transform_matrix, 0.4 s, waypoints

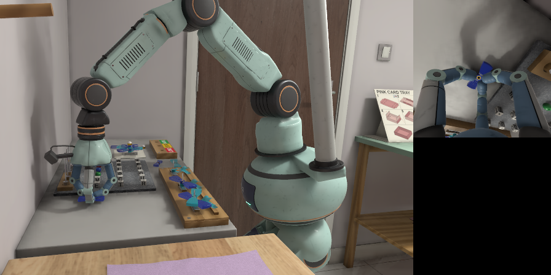R 480 235 5, 1 0 -100, 4 -100 0, 8, tips 0 -19 132, 7 4 133, -7 4 132. Base. Camera 333 1022 314, -15 -97 -19, -99 14 4
matrix: 0.999 0.036 0.005 0.480 0.036 -0.999 0.002 0.235 0.005 -0.002 -1.000 0.005; gripper: 0.008; thumb: 0.000 -0.019 0.132; index: 0.007 0.004 0.133; middle: -0.007 0.004 0.132
base: 0.000 0.000 0.000

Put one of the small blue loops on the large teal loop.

matrix: 0.947 0.322 0.006 0.463 0.322 -0.947 0.004 0.241 0.008 -0.002 -1.000 0.066; gripper: 0.005; index: 0.006 0.003 0.132; middle: -0.006 0.003 0.132
